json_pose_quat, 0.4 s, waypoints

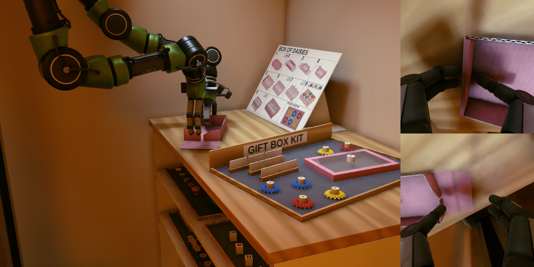R 519 -85 76, -1 0 -100, -44 -90 0, 79, tips 0 -48 145, 12 47 146, -12 47 146. L 637 154 10, 10 20 -98, -44 -87 -22, 26, tips 0 22 129, 12 -20 130, -12 -21 130. Base. Camera 174 -1280 413, 27 92 -28, 96 -29 -3
{"right": {"position": [0.519, -0.085, 0.076], "rotation": [0.001, 0.974, -0.227, -0.002], "gripper": 0.079, "thumb": [0.000, -0.048, 0.145], "index": [0.012, 0.047, 0.146], "middle": [-0.012, 0.047, 0.146]}, "left": {"position": [0.637, 0.154, 0.010], "rotation": [0.108, -0.966, 0.232, -0.027], "gripper": 0.026, "thumb": [0.000, 0.022, 0.129], "index": [0.012, -0.020, 0.130], "middle": [-0.012, -0.021, 0.130]}, "base": [0.000, 0.000, 0.000]}

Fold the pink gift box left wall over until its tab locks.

{"right": {"thumb": [0.000, -0.049, 0.146]}, "left": {"position": [0.637, 0.153, 0.028], "gripper": 0.029, "thumb": [0.000, 0.024, 0.129], "index": [0.012, -0.023, 0.130], "middle": [-0.012, -0.022, 0.130]}}
